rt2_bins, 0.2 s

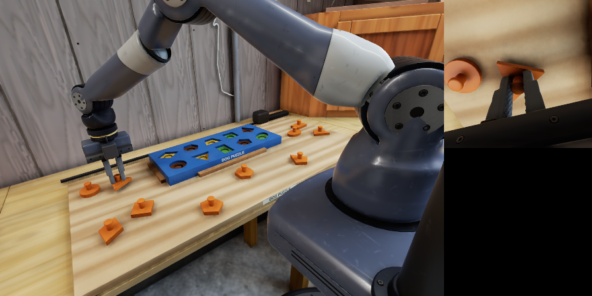R 548 364 48, 0 0 -100, 1 -100 0, 17. Base. Camera -75 392 372, 78 -47 -42, -54 -84 -6

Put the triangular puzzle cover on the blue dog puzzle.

0 125 112 146 128 128 137 224 128 128 128
